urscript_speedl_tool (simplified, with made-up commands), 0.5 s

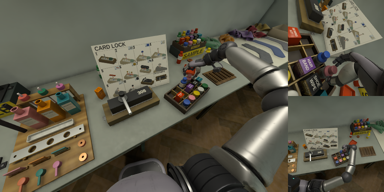R 277 391 468, 0 100 0, -86 0 51, 40, tips 12 13 104, 20 65 105, 5 65 105, -8 34 55. Base. Head -13 52. Camera 494, 0 78 62, 100 0 0

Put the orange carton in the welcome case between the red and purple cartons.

speedl(in_tool([0.016, 0.017, -0.105, 0.00, 0.00, 0.00]), a=5)
rq_move(129)
set_thumb([0.000, 0.000, 0.000])
set_index([0.000, 0.000, 0.000])
set_middle([0.000, 0.000, 0.000])
set_ring([0.000, 0.000, 0.002])
set_base([0.000, 0.000, 0.000])
set_head([0.00, 0.00])
